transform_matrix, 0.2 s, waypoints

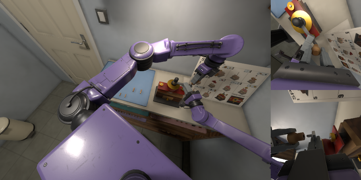R 573 13 179, 67 74 0, 0 0 -100, 7. L 589 -18 242, 0 0 -100, 93 -37 0, 31. Base. Head 40 58. Camera 103 44 662, 41 34 -85, 64 -77 0
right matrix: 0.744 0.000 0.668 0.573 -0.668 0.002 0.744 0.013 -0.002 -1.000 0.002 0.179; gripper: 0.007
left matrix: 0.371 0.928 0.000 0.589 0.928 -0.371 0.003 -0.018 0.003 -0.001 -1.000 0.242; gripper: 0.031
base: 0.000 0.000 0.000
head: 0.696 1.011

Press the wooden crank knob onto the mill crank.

right matrix: 0.744 -0.001 0.668 0.573 -0.668 0.004 0.744 0.014 -0.003 -1.000 0.003 0.179; gripper: 0.000
left matrix: 0.372 0.928 0.001 0.589 0.928 -0.372 0.002 -0.017 0.002 0.000 -1.000 0.241; gripper: 0.021
